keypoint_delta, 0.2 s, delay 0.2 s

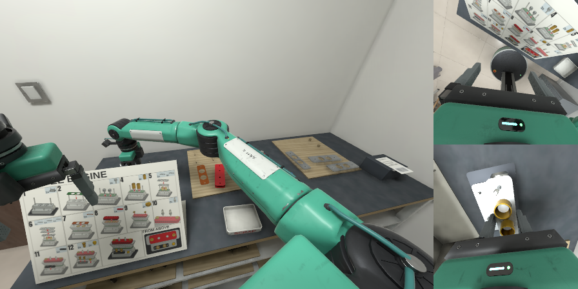R -365 468 498, 0 100 -1, -14 1 99, 46. L -293 242 147, 0 100 0, 85 0 53, 110. Base. Head -32 33. Camera 559, 0 55 84, 100 0 0

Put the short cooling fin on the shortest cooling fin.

R500505500499501511502501491 L500500500501500500500500500 B500500500
